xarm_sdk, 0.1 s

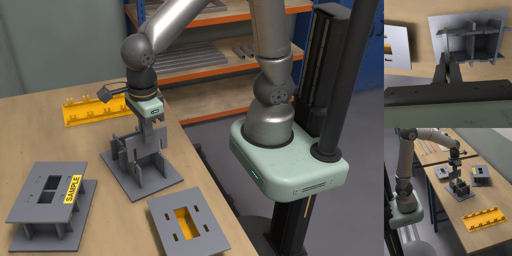R 440 77 144, 0 0 -100, 20 -98 0, 6. Base. Camera 596 795 696, -29 -76 -59, -93 36 0
arm.set_servo_cartesian([439.9, 77.0, 144.0, 179.9, -0.2, 11.3])
arm.set_gripper_position(45)
base.move(0.0, 0.0, 0.0)

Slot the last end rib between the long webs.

arm.set_servo_cartesian([440.5, 76.7, 135.4, 179.9, -0.2, 11.4])
arm.set_gripper_position(0)
base.move(0.0, 0.1, 0.0)
